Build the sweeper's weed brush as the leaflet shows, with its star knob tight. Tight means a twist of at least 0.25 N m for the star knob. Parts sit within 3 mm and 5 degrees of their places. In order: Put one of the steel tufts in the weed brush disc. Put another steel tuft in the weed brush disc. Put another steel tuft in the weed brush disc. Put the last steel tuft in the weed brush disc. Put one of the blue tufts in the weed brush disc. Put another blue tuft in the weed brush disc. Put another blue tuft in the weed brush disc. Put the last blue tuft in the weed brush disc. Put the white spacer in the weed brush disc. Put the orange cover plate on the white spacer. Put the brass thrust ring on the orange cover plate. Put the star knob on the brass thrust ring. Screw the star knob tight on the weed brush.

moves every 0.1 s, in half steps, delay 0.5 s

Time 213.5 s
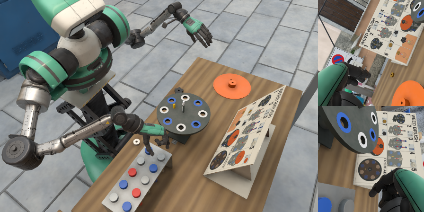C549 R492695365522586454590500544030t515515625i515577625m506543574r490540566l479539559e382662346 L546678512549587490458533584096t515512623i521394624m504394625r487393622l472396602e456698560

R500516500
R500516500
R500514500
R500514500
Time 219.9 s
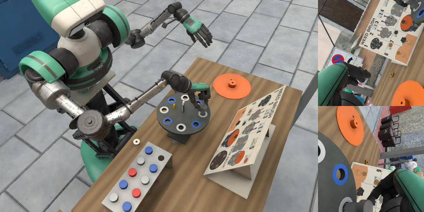C549 R540693415538584462572499569015t515524624i515564626m507545563r490542556l478542551e435663372 L546678512549587490458533584096t515512623i521394624m504394625r487393622l472396602e456698560

Rt502507498i501493498
Rt500499500i500499500
Ri500501500
Rt500499500i500501500
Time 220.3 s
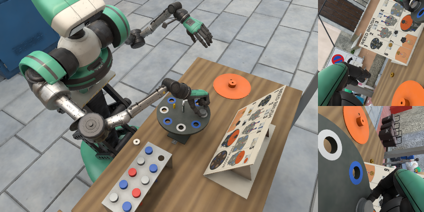C549 R540700415538584462572499569015t513524624i515565626m507545563r490542556l478542551e434667372 L546679512549587490458533584096t515512623i521394624m504394625r487393622l472396602e456698560

R498498501t500499500i500502500
Rt500498500i500503500
Rt501494500i500508500m500498503r500500503l500500502
Rt502495500m500498507r500499504l500499503
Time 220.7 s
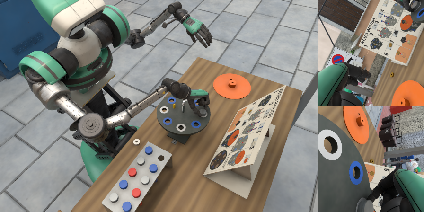C549 R540700415538584462572499569016t513524624i515565626m507545563r490542556l478542551e434667372 L546679512549587490458533584096t515512623i521394624m504394625r487393622l472396602e456698560

Rt502499500m500498507r501497504l501498506
Rt501502500m500500506r500499505
R500486500i500500499m500501504r500500504l500500503
R500462500m500501503r500501503l500500502
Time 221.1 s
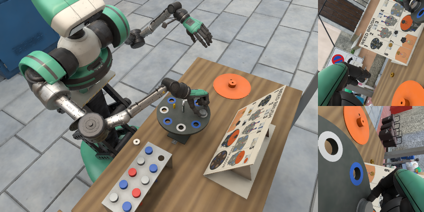C549 R540700415538584462572499569020t513521624i515568626m507545563r490542556l478542551e434667372 L546678512549587490458533584096t515512623i521394624m504394625r487393622l472396602e456698560

R499432498r500500502
R495410496r500500502
R479408483500502500500l500500501
R456424462501506502500
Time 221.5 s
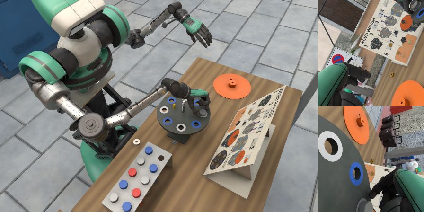C549 R540700415538584462572499569025t515518624i515575626m507542571r490540562l479540557e434667372 L546678512549587490458533584096t515512623i521394624m504394625r487393622l472396602e456698560

R433452441502510503500e452480445
R420478430502512503500
R414498427502514503500
R414510427502514503500
